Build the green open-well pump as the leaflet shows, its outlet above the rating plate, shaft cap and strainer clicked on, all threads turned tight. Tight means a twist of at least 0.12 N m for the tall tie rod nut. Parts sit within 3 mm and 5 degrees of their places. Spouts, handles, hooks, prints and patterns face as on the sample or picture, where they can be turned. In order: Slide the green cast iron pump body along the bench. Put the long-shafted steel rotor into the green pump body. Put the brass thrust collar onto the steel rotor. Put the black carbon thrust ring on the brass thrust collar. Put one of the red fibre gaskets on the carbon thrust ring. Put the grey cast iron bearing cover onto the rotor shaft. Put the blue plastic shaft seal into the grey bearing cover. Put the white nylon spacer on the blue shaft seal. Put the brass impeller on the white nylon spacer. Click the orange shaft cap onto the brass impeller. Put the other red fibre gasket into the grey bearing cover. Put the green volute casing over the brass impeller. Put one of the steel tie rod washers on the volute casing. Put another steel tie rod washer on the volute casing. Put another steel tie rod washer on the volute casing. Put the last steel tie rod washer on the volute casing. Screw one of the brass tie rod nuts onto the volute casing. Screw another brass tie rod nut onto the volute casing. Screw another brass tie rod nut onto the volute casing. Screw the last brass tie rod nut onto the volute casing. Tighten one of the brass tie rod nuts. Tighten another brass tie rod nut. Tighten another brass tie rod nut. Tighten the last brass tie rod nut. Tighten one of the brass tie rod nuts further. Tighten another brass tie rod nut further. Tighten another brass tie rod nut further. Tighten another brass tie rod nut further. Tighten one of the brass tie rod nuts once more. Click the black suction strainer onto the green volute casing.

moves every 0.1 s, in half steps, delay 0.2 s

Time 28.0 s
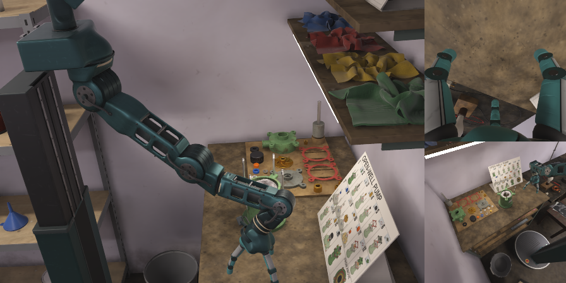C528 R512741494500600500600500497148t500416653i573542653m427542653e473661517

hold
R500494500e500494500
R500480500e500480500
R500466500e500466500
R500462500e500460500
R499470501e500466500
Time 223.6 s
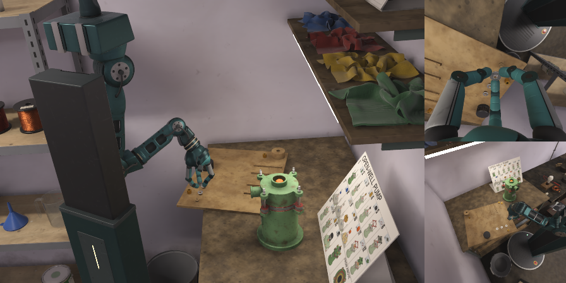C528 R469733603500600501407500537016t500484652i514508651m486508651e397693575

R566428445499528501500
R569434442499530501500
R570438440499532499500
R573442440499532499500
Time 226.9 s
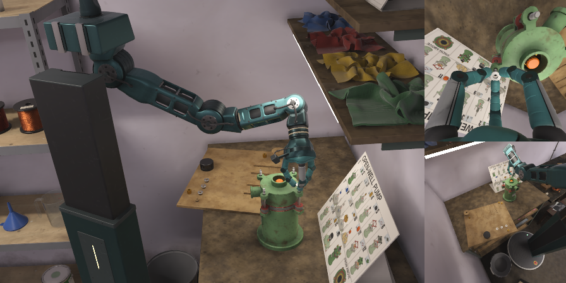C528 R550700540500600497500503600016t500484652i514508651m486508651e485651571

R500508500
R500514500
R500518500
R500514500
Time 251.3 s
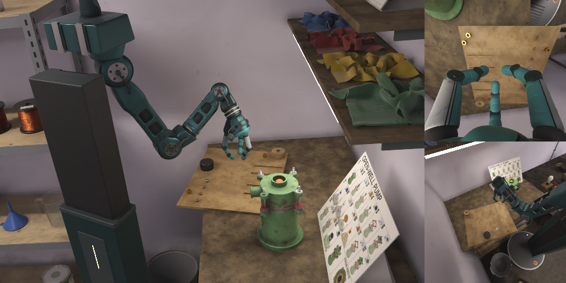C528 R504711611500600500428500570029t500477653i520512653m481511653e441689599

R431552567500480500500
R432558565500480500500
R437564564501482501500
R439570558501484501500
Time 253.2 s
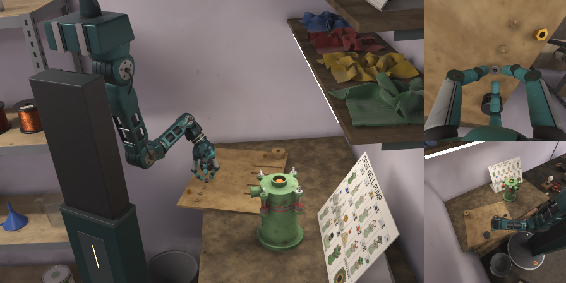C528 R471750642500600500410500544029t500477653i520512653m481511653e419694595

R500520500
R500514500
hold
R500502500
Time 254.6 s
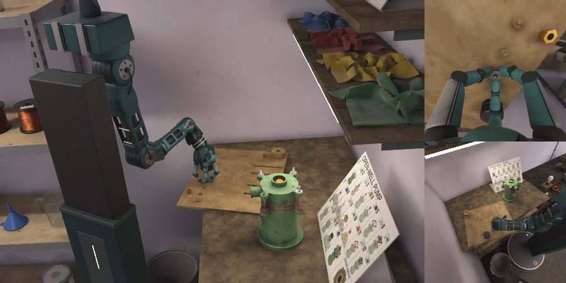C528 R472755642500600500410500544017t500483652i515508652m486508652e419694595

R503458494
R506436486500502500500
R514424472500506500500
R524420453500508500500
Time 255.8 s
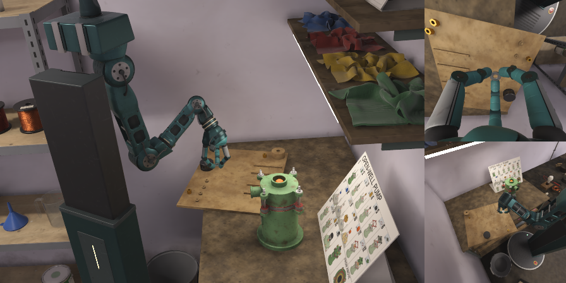C528 R486720613500600501418499558016t500484652i514508652m486508652e422694592

R545456409500516500500
R545456409500516500500
R545458409497516500500
R545460409497514500500
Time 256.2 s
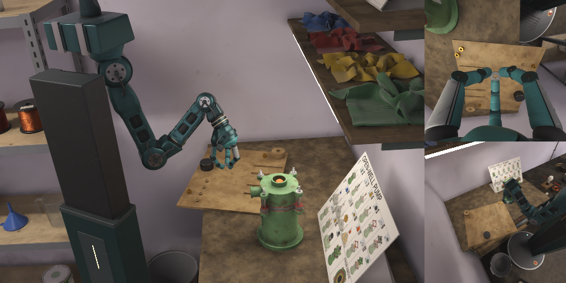C528 R495711594500600501425499566016t500484652i514508652m486508652e430693591

R545460409499514499500
R543460408499516499500
R545462406499516499500
R545464406500516500500
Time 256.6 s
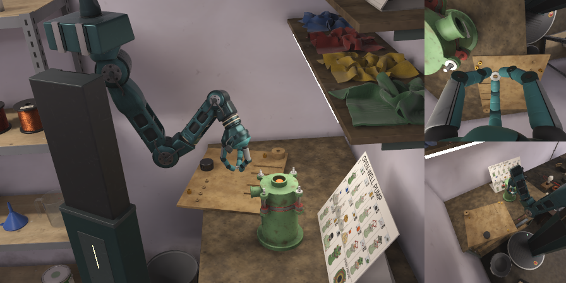C528 R506701573500600501434500575016t500484652i514508652m486508652e446688585

R546466408500516500500
R546470405497516500500
R544476411497514500500
R538484422499512499500
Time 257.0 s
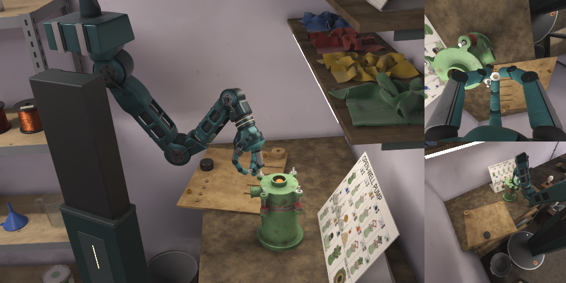C528 R516694553500600501443499582016t500484652i514508652m486508652e458681576

R529496439499510499500
R517512463499508499500
R507516484
hold
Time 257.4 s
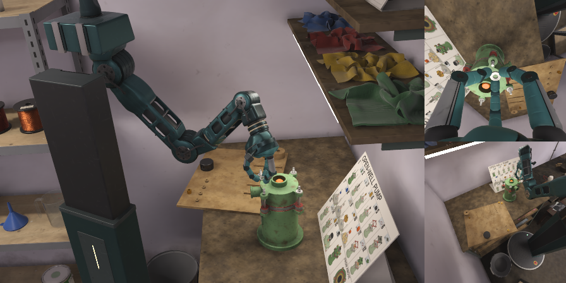C528 R522693541500600500449500586016t500484652i514508652m486508652e463676571

hold
hold
R500500500
hold
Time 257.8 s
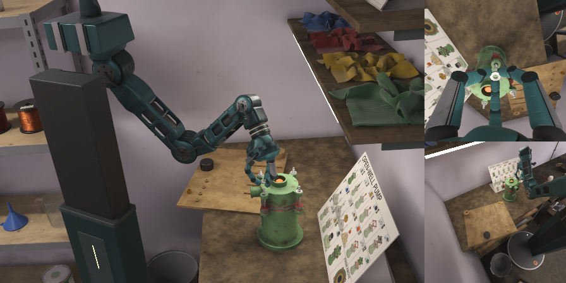C528 R523694540500600500450500587016t500484652i514508652m486508652e463676570

Ri490496495m511494494
hold
hold
R499514501503500500500
R497528500506500497500
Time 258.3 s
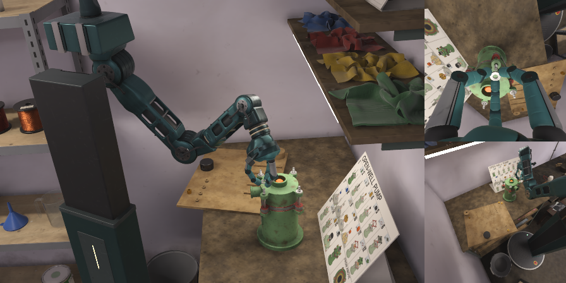C528 R523694539500600500450500587016t500484652i514508652m486508652e463676570

R496530499
R499520499
R500512500
R500508500
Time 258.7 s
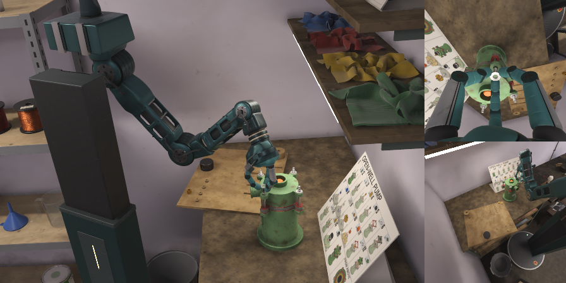C528 R522699540501600502450499586016t500484652i514508652m486508652e461678570

R500506500i490496496
R500508500
R500514500
R500518500
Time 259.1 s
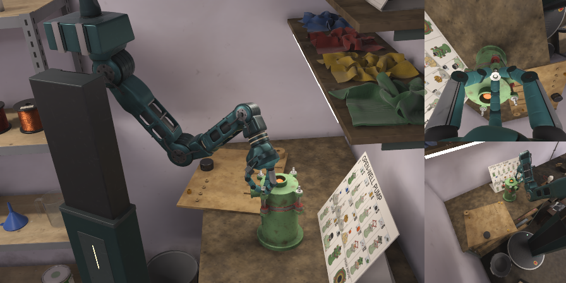C528 R522701540501600502450499587016t500484652i514508652m486508652e460679570

R500514500i490496495
hold
hold
Rt500505498i492497496m508496496
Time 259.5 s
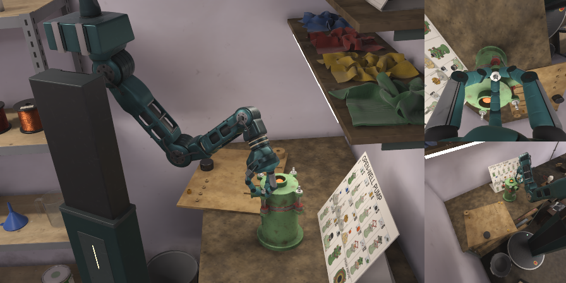C528 R522704540501600502450499587016t500484652i514508652m486508652e459680570

R500504500t500502499i497499499m503498499
Rt500499500i501500500m499500500
Rt500499500i501501500m499501500
Rt500498500i501501500m498501500
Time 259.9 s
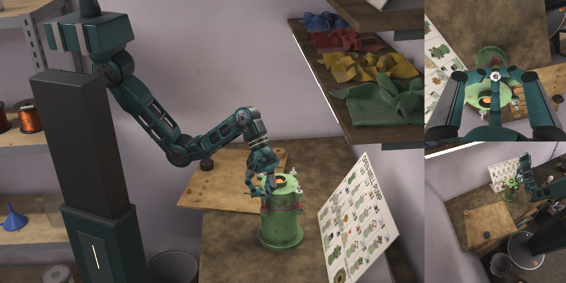C528 R522704540502600502450499587018t500482652i516509652m486508652e459680570

R500500500t500498500i502501500m497502501
R500488500t500498500
R500474500m496502501
R500460500t500499500i501501500
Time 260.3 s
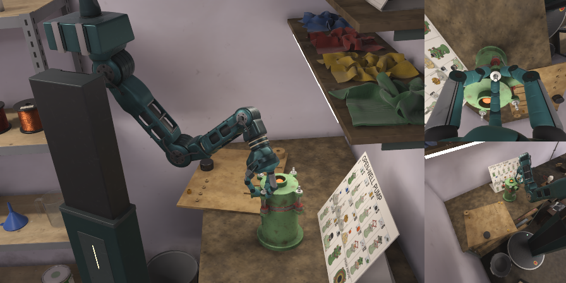C528 R522704540501600502450499587022t500480652i517510652m484509651e459680570

R500454500t500499500
R500468500t500499500
Rt500499500
hold
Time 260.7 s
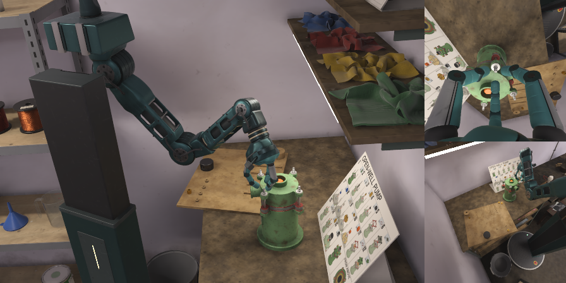C528 R522696539502600502450499587026t500479652i519511652m481511652e461677570

hold
R490492513500496500500
R477486528500492500500
R459496552500486500500
R444510571499482501500
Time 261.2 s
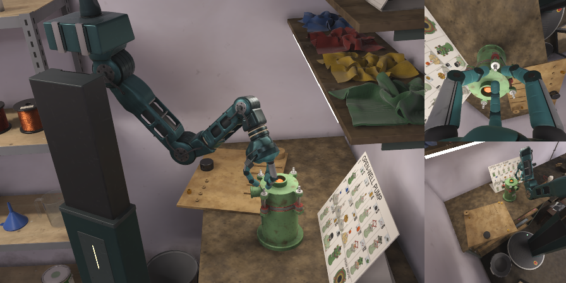C528 R522695540501600502449499586027t500478652i519511652m481511652e462677570

R432522582499478501500
R430528588500476500500
R430534588500476500500
R431536587501476501500
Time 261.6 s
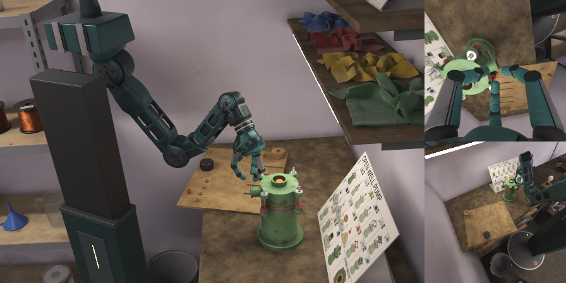C528 R511696553501600501439500579027t500478652i519511652m481511652e453684576

R432538585501478501500
R432540585501478501500
R432542585499476501500
R432542585500476500500
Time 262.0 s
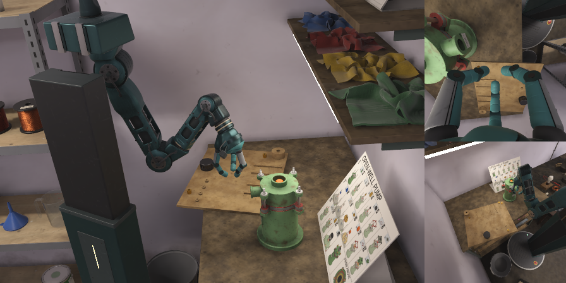C528 R496703572501600501426500568027t500478652i519511652m481511652e435692584

R432544585501478501500
R432546582501478501500
R434548581501478501500
R435550582500478500500
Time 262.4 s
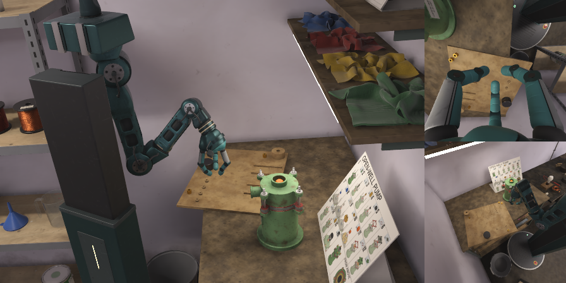C528 R482712589501600500416500554027t500478652i519511652m481511652e416695586

R437554581500478500500
R438560579501478501500
R442568575501480501500
R447574568501482501500
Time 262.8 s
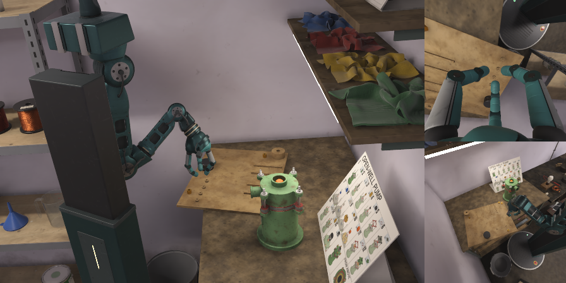C528 R468723606501600499408501540027t500478652i519511652m481511652e403694579

R456580555501486501500
R469582543503490503500
R483570526501494501500
R493548510
